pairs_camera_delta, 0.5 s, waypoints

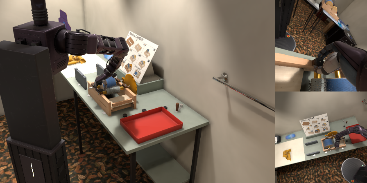R -237 -10 1803, -1 88 47, -100 3 -9, 29, tips 12 18 104, 20 60 105, 5 59 105, -8 33 55, -18 33 50. Base. Camera 963, 1 -88 -47

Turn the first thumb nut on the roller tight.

grip=-22 thumb thumb_x=+1 thumb_y=+9 thumb_z=-2 index index_x=-1 index_y=-8 index_z=-1 middle middle_x=-1 middle_y=-6 middle_z=-2 ring ring_x=+0 ring_y=+0 ring_z=-3 little little_x=+0 little_y=+0 little_z=-2
